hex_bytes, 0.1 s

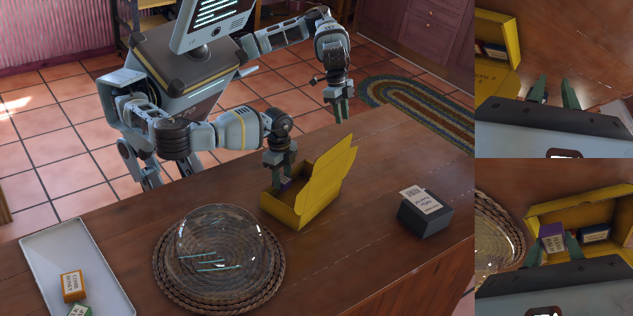R 185 994 1130, 16 98 -13, 66 -1 75, 41. L 397 911 1370, 26 94 -23, 68 -1 73, 30. Base. Camera 1104, 3 63 78, 100 -5 0

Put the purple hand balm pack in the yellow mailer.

80F7F789B800800800A25800800800800800800BA3800800800
